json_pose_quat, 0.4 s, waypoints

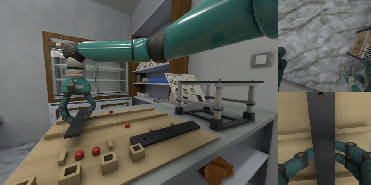R 578 -164 55, 1 0 -100, 37 93 0, 31, tips 0 -25 145, 12 23 147, -12 23 147. L 510 465 355, 26 0 -96, -1 -100 0, 126, tips 0 75 145, 12 -74 147, -12 -74 147. Base. Head -46 6. Camera 169 -66 185, 69 -71 -10, -72 -70 0
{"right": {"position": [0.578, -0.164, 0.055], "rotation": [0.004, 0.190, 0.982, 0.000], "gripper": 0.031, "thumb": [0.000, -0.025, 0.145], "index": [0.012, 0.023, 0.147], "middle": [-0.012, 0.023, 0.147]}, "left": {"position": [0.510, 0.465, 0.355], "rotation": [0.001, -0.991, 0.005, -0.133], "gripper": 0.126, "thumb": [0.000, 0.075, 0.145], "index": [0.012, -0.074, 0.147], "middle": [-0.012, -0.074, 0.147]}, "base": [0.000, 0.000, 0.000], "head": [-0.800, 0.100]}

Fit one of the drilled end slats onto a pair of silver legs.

{"right": {"position": [0.513, -0.266, 0.149], "rotation": [0.004, 0.194, 0.981, 0.006], "gripper": 0.016, "thumb": [0.000, -0.012, 0.141], "index": [0.012, 0.013, 0.144], "middle": [-0.012, 0.013, 0.144]}, "left": {"position": [0.510, 0.464, 0.355]}, "head": [-0.800, 0.102]}
